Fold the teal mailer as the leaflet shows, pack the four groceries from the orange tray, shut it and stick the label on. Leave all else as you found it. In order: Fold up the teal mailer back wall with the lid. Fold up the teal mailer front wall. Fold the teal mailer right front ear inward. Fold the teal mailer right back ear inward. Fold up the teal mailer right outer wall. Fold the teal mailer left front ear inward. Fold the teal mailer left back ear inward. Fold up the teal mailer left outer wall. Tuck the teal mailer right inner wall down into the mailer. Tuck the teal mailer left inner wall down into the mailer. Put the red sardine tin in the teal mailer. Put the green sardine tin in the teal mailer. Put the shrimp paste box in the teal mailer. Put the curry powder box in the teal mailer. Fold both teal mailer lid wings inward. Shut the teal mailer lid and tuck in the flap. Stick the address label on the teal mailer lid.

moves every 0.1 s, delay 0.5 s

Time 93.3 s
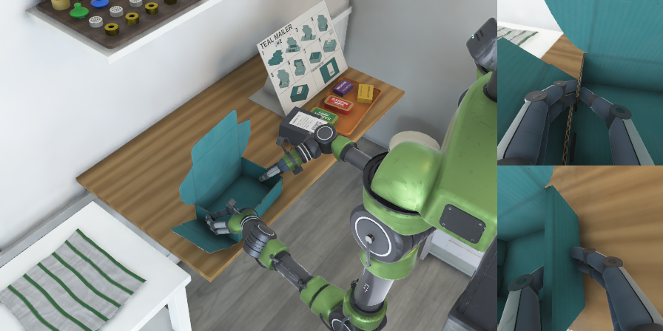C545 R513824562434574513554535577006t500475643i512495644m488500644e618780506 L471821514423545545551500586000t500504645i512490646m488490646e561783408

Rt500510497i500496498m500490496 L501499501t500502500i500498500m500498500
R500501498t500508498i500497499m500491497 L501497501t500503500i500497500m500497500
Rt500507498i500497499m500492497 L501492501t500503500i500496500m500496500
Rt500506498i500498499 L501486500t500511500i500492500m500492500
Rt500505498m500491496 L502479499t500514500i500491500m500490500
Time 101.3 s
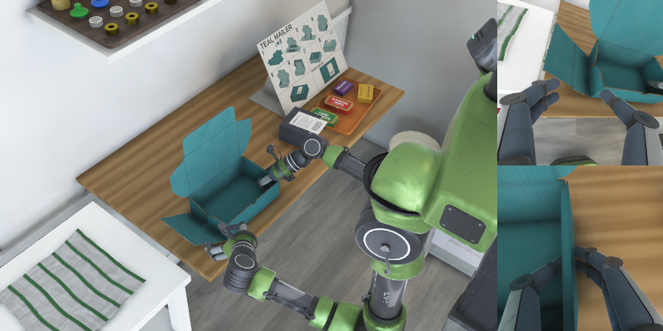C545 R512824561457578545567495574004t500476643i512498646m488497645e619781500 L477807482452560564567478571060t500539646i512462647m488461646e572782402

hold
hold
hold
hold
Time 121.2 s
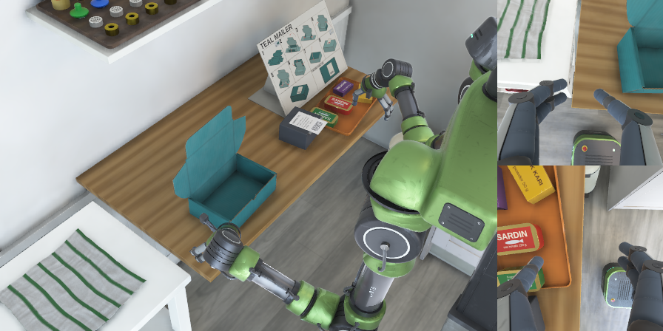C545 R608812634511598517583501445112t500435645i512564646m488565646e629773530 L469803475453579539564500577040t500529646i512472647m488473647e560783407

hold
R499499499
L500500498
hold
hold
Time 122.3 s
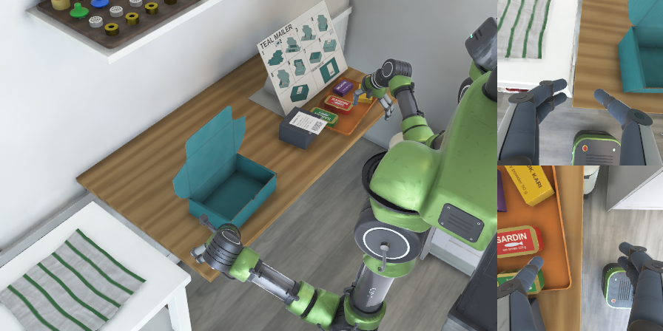C545 R608812634511598518583500445112t500435645i512564646m488565646e629773530 L469803475453579539564500577040t500529646i512472647m488473647e560783407

B543478518
B539479516
B529485512
B515492507
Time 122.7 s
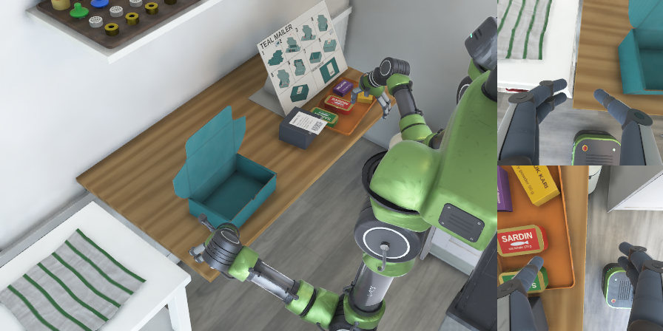C545 R605811637511598518584501446112t500435645i512564646m488565646e626773535 L467803475453579539563499577040t500529646i512472647m488473647e558783410

L504497492501500501500
hold
hold
R499501501
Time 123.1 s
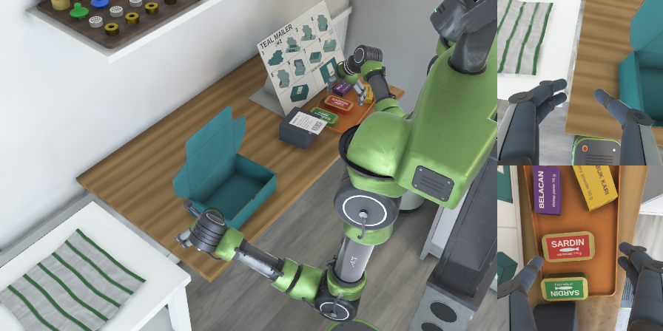C545 R585813657511598518587500450112t500435645i512564646m488565646e613773554 L456804489451580536559500581040t500529646i512472647m488473647e552783426

hold
hold
hold
hold
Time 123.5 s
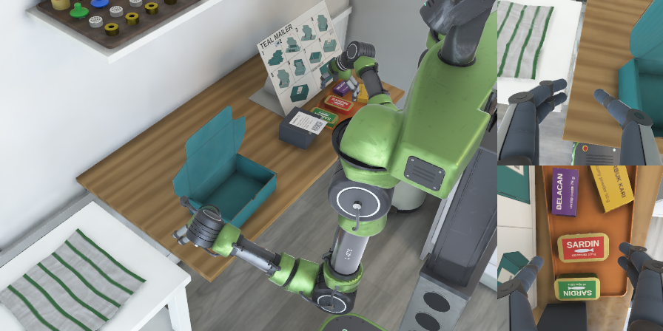C545 R582812659510598519587500451112t500435645i512564646m488565646e610774557 L455803489450579536558500581040t500529646i512472647m488473647e551783429

hold
hold
hold
hold
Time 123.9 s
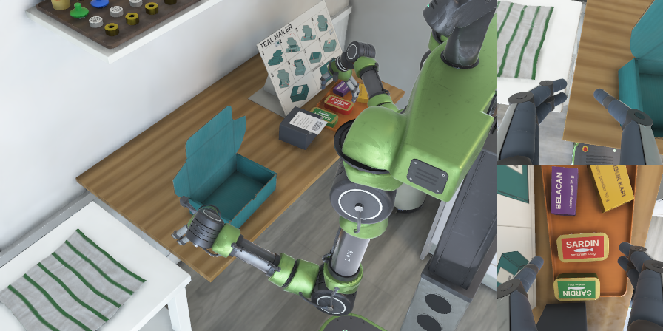C545 R582813660510598518587500451112t500435645i512564646m488565646e610773557 L454803490450579535558500581040t500529646i512472647m488473647e550783429

L500500499
L501500496
L501501494
L501501495501500501500
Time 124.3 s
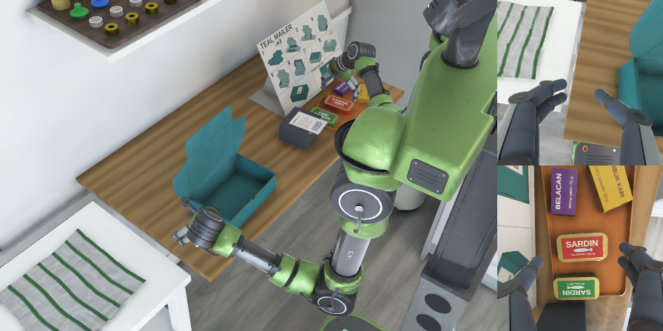C545 R582812659510598519587500451112t500435645i512564646m488565646e610773557 L455803489450579536558500581040t500529646i512472647m488473647e551783429

L500500497
L500500498
hold
hold
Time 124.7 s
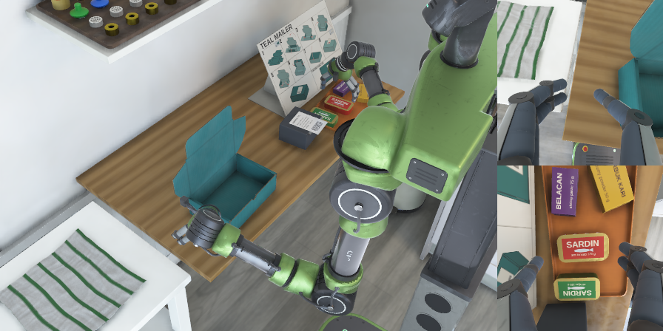C545 R582812659510598518587500451112t500435645i512564646m488565646e610773557 L454803490450579536558500581040t500529646i512472647m488473647e551783429

hold
R504513500500501500500i500499500m500499500
R507527500
R507534500
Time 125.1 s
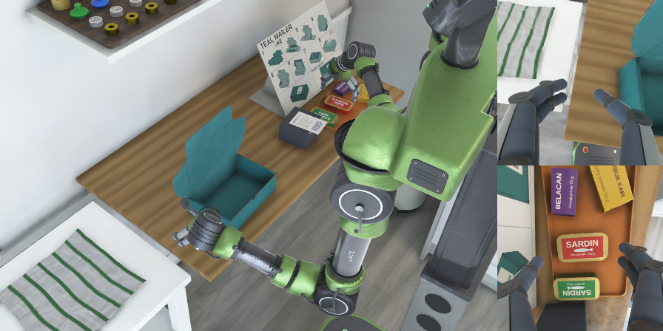C545 R582812659510598518587500451112t500435645i512564646m488565646e610773557 L454804488450578536558500581040t500529646i512472647m488473647e552783428

R505530500500501500500
R502522499
R501516499
hold
R500504499
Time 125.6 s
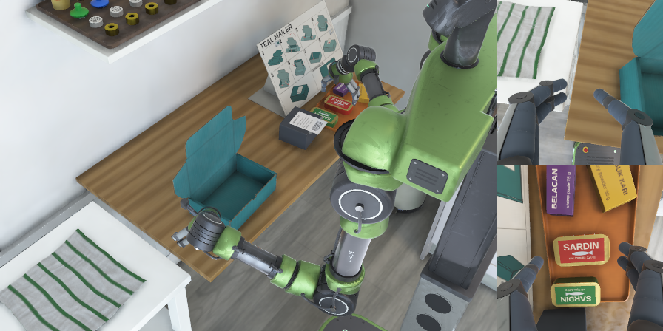C545 R583818660510598518587500450111t500435645i512564646m488564646e610773557 L454804488450578536558500581040t500529646i512472647m488473647e552783428

hold
hold
hold
Rt500509500i500491500m500491500
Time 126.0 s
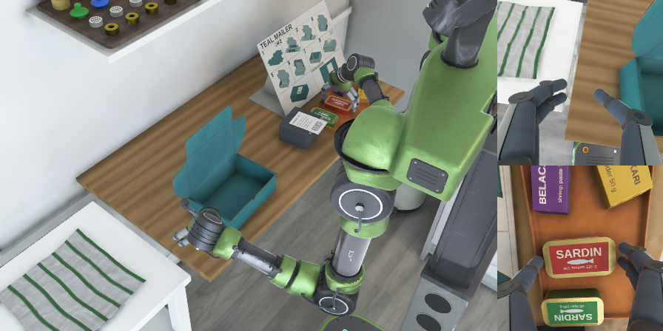C545 R584826660510598518586500450111t500435645i512563646m488564646e611774556 L455804488450578536558500581040t500529646i512472647m488473647e552783428

Rt500503501i500497501m500497501
Rt500509501i500494501m500494501
Rt500514502i500490502m500490502
Rt500518501i500486501m500487501
Rm500487501
Ri500486501m500486501
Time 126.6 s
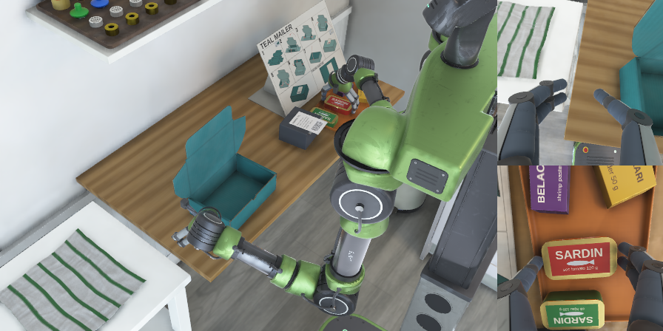C545 R584826660510598518586500450109t500436645i512562646m488562646e611774556 L455804488450578536558500581040t500529646i512472647m488473647e552783428

hold
R501498499
R501496499t500516501
R501491499
R500484499
R500473499
R500461499
R491456490500496500500
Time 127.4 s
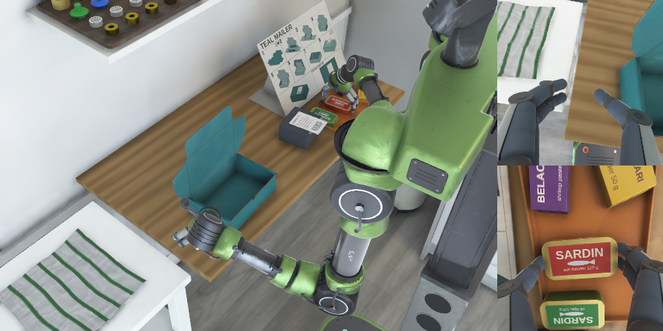C545 R584826660511598518586500450100t500441646i512559647m488558647e611774556 L454804488450578536558500581040t500529646i512472647m488473647e552783428

R476460474500490501500
R461468458500485501500
R453474449501482501500
R450477446501480501500
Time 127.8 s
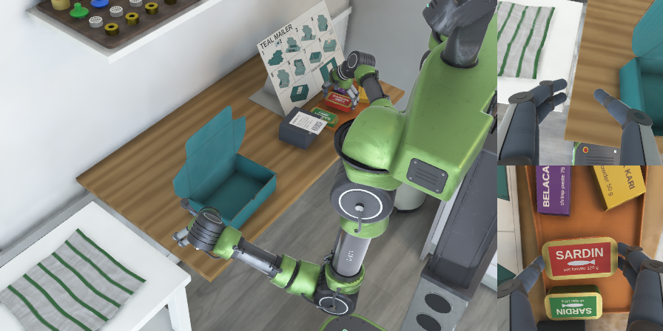C545 R584821660510598518586500450100t500441646i512559647m488558647e611774556 L455804489450578536558500581040t500529646i512472647m488473647e552783428

R449480445501480501500
R449484444500479501500
R450489443500479501500
R451493443500479500500
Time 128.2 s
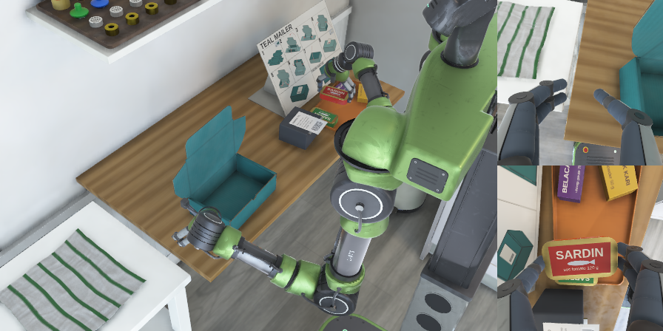C545 R575808651507598519592501460100t500441646i512559647m488558647e610775554 L455803489450578536558500581040t500529646i512472647m488473647e552783428

R451496442500479500500
R451498441500479500500
R452498441500479500500
R452498441500479500500
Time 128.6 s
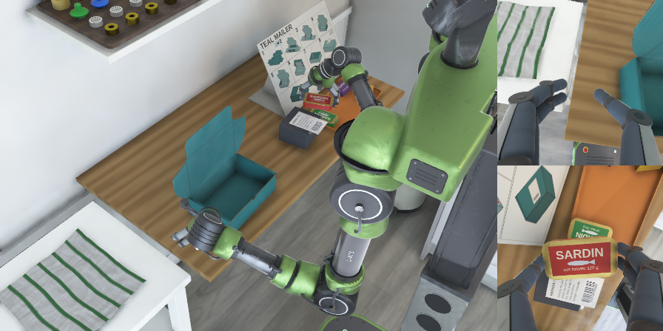C545 R558802633502598522598502483100t500441646i512559647m488558647e607778545 L454804488450578536558500581040t500529646i512472647m488473647e552783428

R453498441500479501500
R453498440500478501500
R454498440501478501500
R454498440501478501500
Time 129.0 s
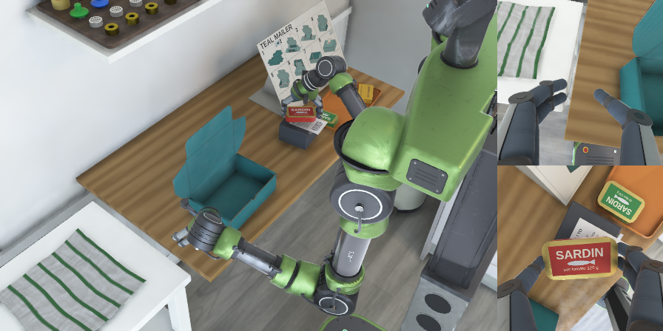C545 R541801613497597522600501507100t500441646i512559647m488558647e606780537 L454804488450578536558500581040t500529646i512472647m488473647e552783428

R455497439501479501500
R455497439500479501500
R455497439500479501500
R455498440501479501500
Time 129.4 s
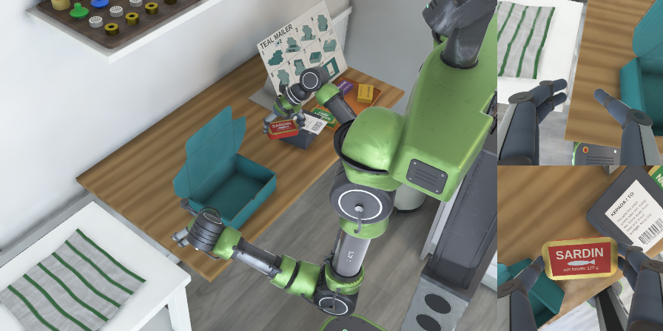C545 R524800593491597521595501532100t500441646i512559647m488558647e604780532 L454804488450578536558500581040t500529646i512472647m488473647e552783428

R455500440501479501500
R455504441501479501500
R456512442500480500500
R460521456500484500500
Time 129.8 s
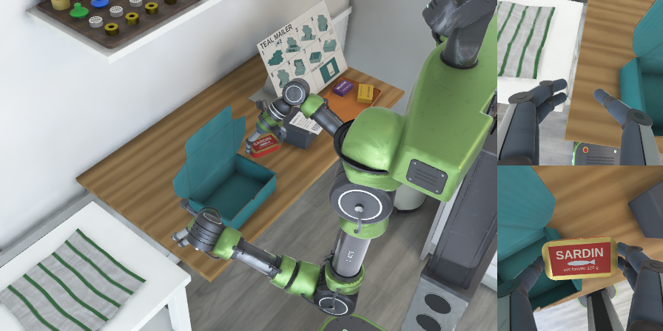C545 R508800573486597520584501555100t500441646i512559647m488558647e600780530 L454804488450578536558500581040t500529646i512472647m488473647e552783428

R467532480500490500500 L501499500
R477541499
R488548506
R497546505
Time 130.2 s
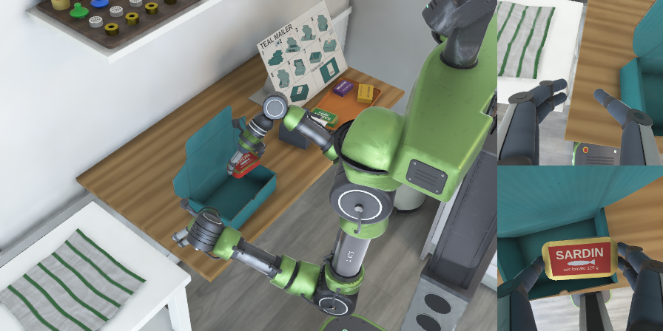C545 R492801552481597517568500574100t500441646i512559647m488558647e592778528 L454804488450578536558500581040t500529646i512472647m488473647e552783428

R501537503
R502525501
R502516500
R501509500
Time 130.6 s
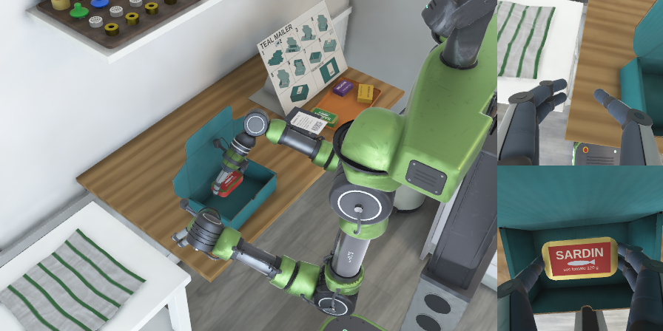C545 R481812544480597515558499581100t500441646i512559647m488558647e585776527 L454804488450578536558500581040t500529646i512472647m488473647e552783428

hold
hold
hold
hold
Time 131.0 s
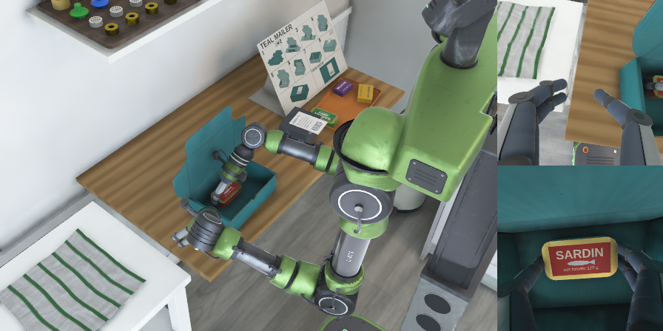C545 R480825545479597515559500581100t500441646i512559647m488558647e585776527 L454803488450578536558500581040t500529646i512472647m488473647e552783428

hold
R502499501
R503500501
hold
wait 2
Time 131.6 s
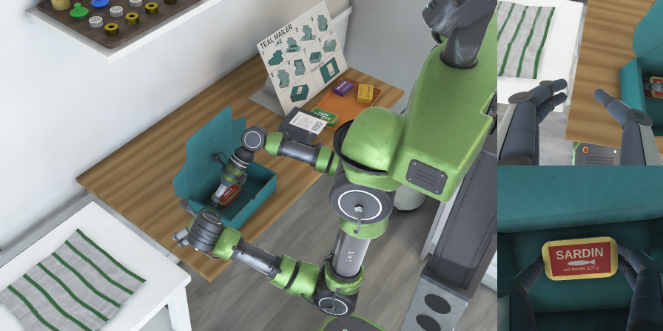C545 R480826545479597515559500581100t500441646i512559647m488558647e585776527 L454804488450578536558500581040t500529646i512472647m488473647e552783428

Rt500512501i500490501m500490501
Rt500504501i500497501m500497501
Rt500499500i500501500m500501500
Rt500498500i500502500m500502500
Rt500497500i500503500m500503500
Rt500496500i500504500m500504500
